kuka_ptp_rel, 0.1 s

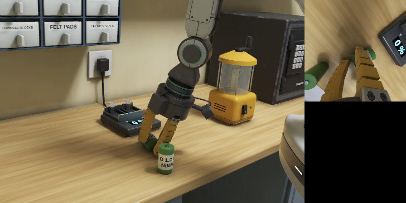R joints 13 43 132 -13 -37, 441 -88 17, 30 -7 -95, 37 -91 19, 34. Torso joints 528. Camera 400 664 371, 6 -95 -31, -99 -9 6

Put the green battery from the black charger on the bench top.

PTP_REL {A1 0.06, A2 -0.19, A3 -0.07, A4 0.25, A5 -0.06}
GRIP(60.8)
